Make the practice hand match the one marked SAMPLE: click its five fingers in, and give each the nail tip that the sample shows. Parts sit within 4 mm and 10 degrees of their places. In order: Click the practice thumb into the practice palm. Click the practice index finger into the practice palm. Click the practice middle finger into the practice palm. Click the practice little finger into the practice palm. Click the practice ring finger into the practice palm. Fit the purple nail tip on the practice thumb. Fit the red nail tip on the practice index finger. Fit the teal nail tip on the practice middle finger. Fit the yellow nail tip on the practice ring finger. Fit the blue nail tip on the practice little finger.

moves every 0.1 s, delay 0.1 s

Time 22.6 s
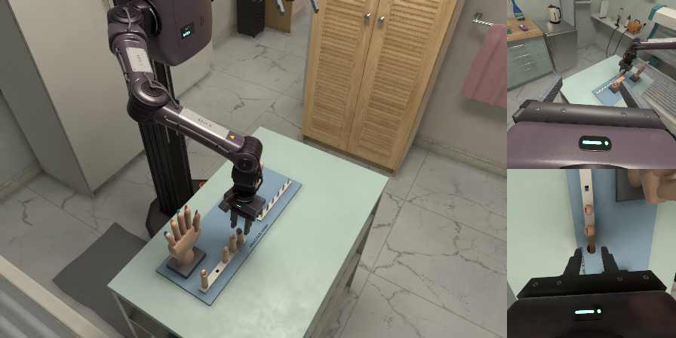C546 R486759432490599486416500555037e430655458 L536650574521541411403495474110e487660691

R497518498499500500500
R497511499
R498505500
hold
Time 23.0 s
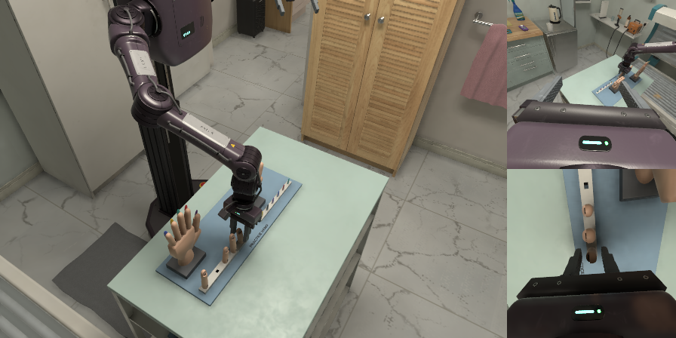C546 R486765431490598485416500555037e431658460 L536650574521541411403495474110e487660691

hold
R499499500500500500463
hold
hold
hold
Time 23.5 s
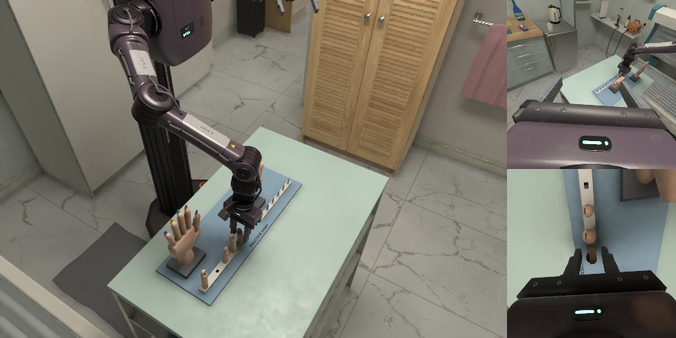C546 R486765431490598485416500555037e431658460 L536650574521541411403495474110e487660691

hold
hold
hold
hold
R499490501
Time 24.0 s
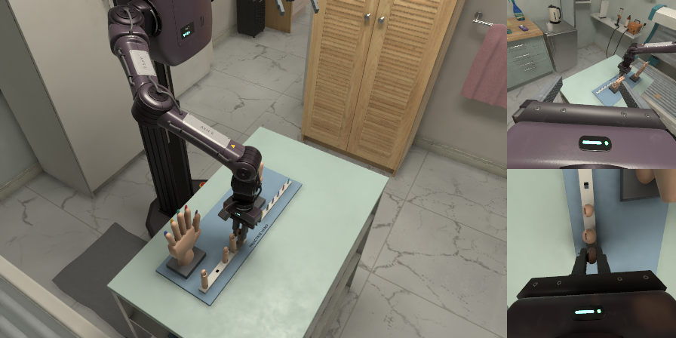C546 R486765431490598485416500555017e431658460 L536650574521541411403495474110e487660691

R499481501e498488496
R500478502
R500480504
R501483505
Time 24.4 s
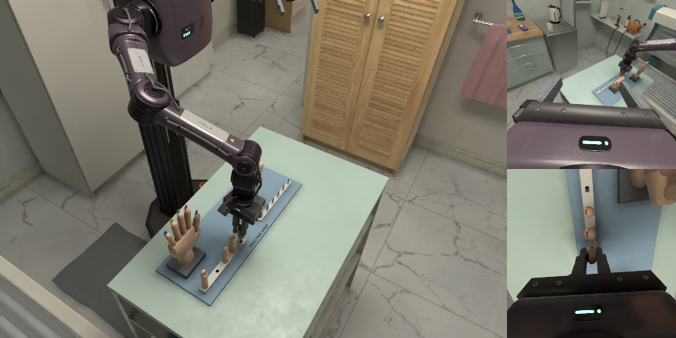C546 R486757432490598485416500555017e429653458 L536650574521541411403495475110e488660691

R503487506
R502493504
hold
hold
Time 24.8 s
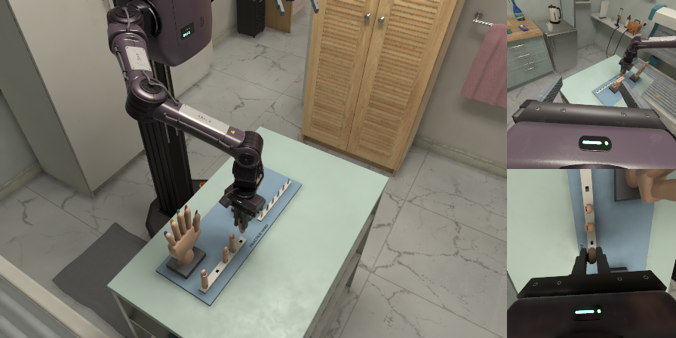C546 R487753433490598485416500555017e429652457 L536650574521541411403495474110e488660691

hold
R500493504501493499500
R502486509501484499500
R504476514501472500500
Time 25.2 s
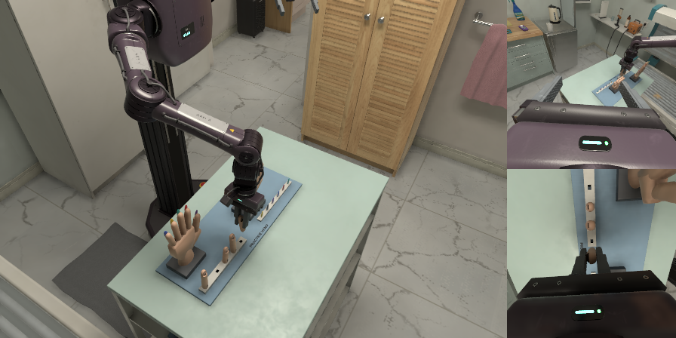C546 R488750435493599485411500545017e427650456 L536650574521541411403495475110e488660691

R505470520501461500500
R506469523500455500500
R506471523500453500500e489482496
R506475522499452500500e488481496
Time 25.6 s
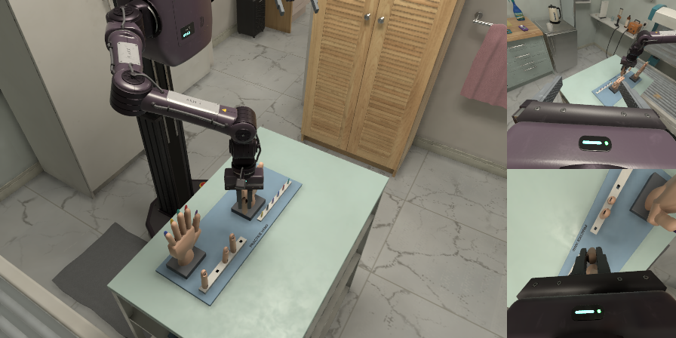C546 R491737444503599484402500481017e420642454 L536650574521541411403495475110e487660691

R505478522499452499500
R504481523499452499500
R504483523499452499500
R504485523499452499500
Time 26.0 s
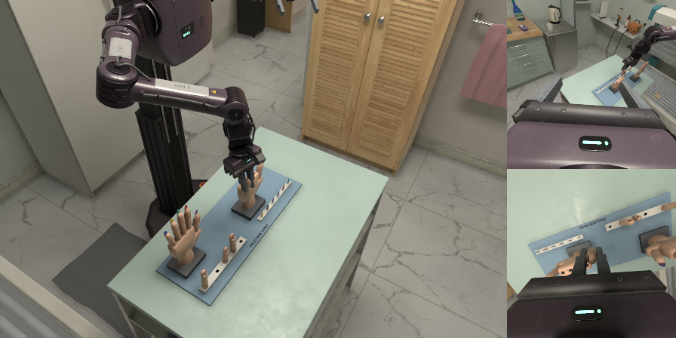C546 R493730453514598487433500426017e415638453 L536650574521541411403495475110e487660691

R504486523500452499500
R504487524501452499500e497491500
R503489524501451500500
R502491524500451501500
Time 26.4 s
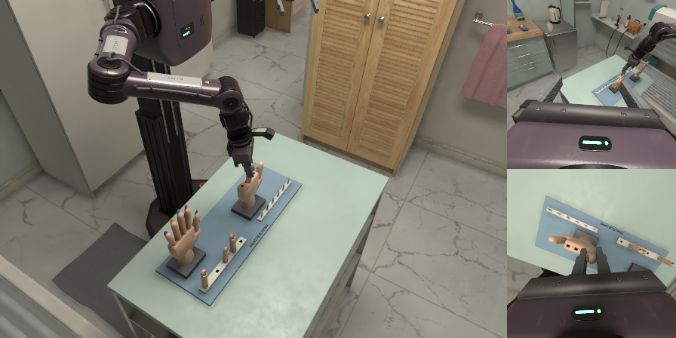C546 R496723464520598502510500400017e412633452 L536650574521541411403495475110e487660691

R501493524500452501500
R501495523500454501500
R501496521499457501500e521490505
R500498517499467501500
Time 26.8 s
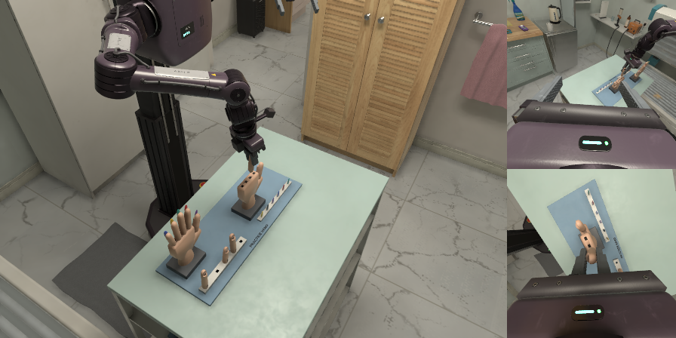C546 R497721474512598513572500430017e418630454 L536650574521541411403495474110e487660691

R499498511500479500500
R498499505500490500500
hold
hold
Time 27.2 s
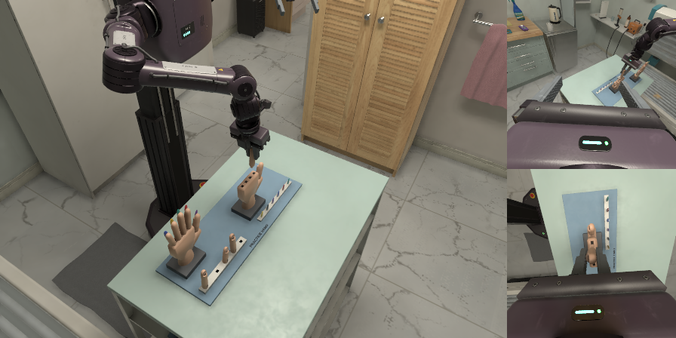C546 R497721477509598515584500446017e421629454 L536650574521541411403495474110e487660691

hold
R501505503500501500500
R503510506
R503514505
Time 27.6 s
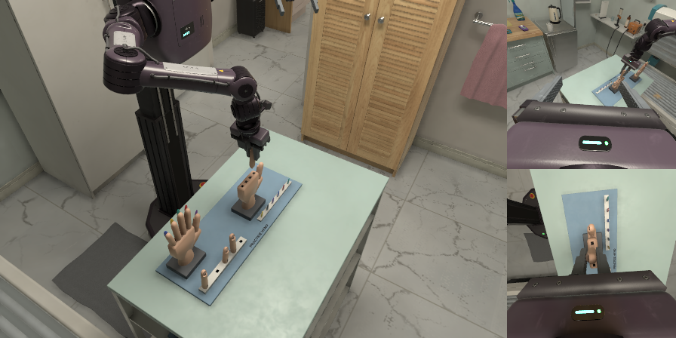C546 R497723478509598515584500445017e421629454 L536650574521541411403495474110e487660691

R502515503
R500513502
R499508501
R498505500
